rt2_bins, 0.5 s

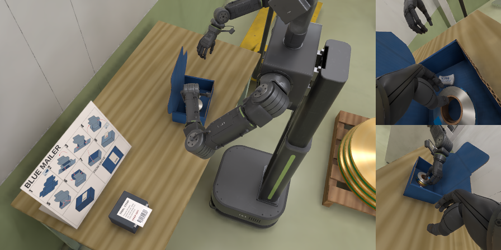R 414 -253 136, 2 5 -100, 38 93 5, 38, tips 13 14 105, 18 65 105, 4 65 106, -11 65 102, -23 67 91. L 414 -39 46, -3 -6 -100, -40 92 -4, 20, tips 13 -18 105, 18 -51 106, 3 -51 106, -10 -46 102, -23 -46 92. Base. Camera 114 932 1328, 18 -52 -83, -94 -33 1

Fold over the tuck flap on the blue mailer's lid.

0 128 128 128 128 128 128 134 128 128 128 128 128 128 128 128 128 128 128 128 128 128 128 127 128 181 128 128 128 131 127 133 128 128 117 127 128 118 127 128 113 128 128 113 128 128 128 128
